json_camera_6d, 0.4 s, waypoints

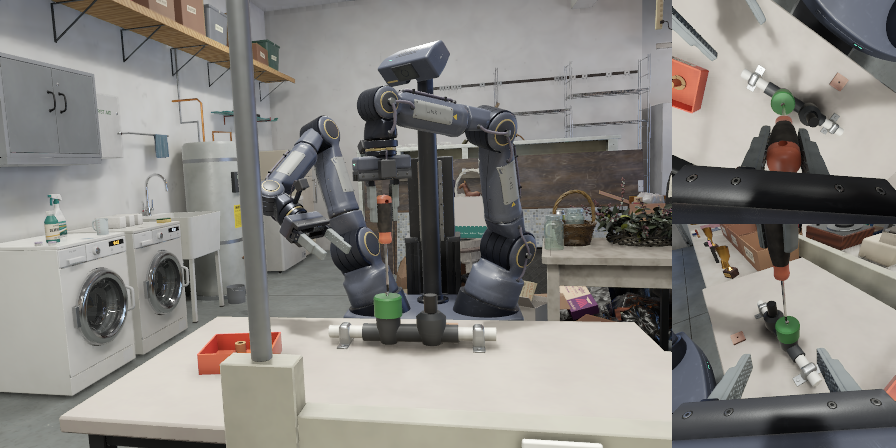R -6 59 1213, 69 55 -48, -63 12 -77, 77. L 98 -17 1111, 6 99 11, 97 -8 23, 32. Base. Camera 373, -5 -99 -10
{"right": {"position": [-0.006, 0.059, 1.213], "rotation": [0.365, -0.828, -0.425, -0.628, 0.118, -0.769], "gripper": 0.077}, "left": {"position": [0.098, -0.017, 1.111], "rotation": [-0.236, -0.094, 0.967, 0.970, -0.082, 0.229], "gripper": 0.032}, "base": [0.000, 0.000, 0.000]}

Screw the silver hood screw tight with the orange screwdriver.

{"right": {"position": [-0.006, 0.059, 1.213], "rotation": [0.365, -0.828, -0.425, -0.628, 0.118, -0.769], "gripper": 0.077}, "left": {"position": [0.096, -0.012, 1.111], "rotation": [-0.711, -0.042, 0.702, 0.702, -0.110, 0.704], "gripper": 0.024}, "base": [0.000, 0.000, -0.001]}
